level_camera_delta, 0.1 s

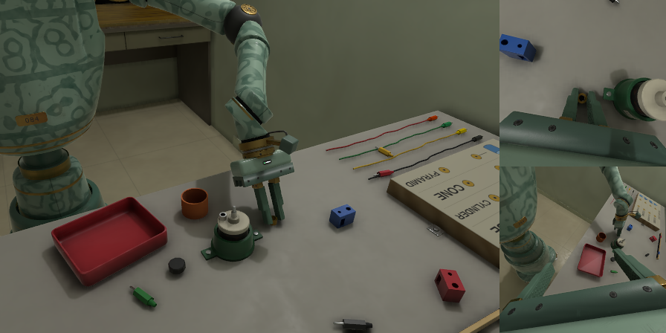R -381 190 448, 52 66 54, 86 -41 -32, 110. L 70 466 550, 27 85 -45, -87 1 -50, 17. Base. Camera 484, 3 54 84, 100 -5 0

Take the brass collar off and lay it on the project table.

R500500500 L499502500500500500513 B500500500
